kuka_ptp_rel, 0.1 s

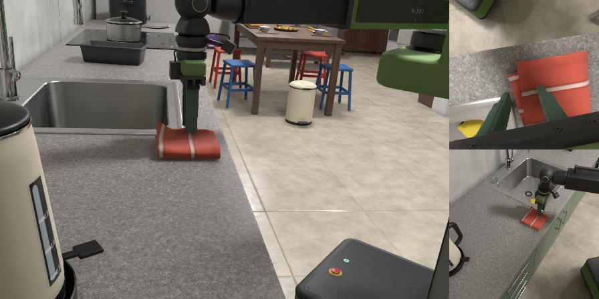R joints -66 253 2 -90 17, 359 710 948, -3 2 -100, -76 65 3, 46. Torso joints 704. Camera -272 1434 1261, 55 -75 -36, -79 -61 6

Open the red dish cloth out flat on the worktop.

PTP_REL {A1 0.03, A2 0.0, A3 0.06, A4 0.02, A5 -0.02}
SET_torso({t1 -4.1})
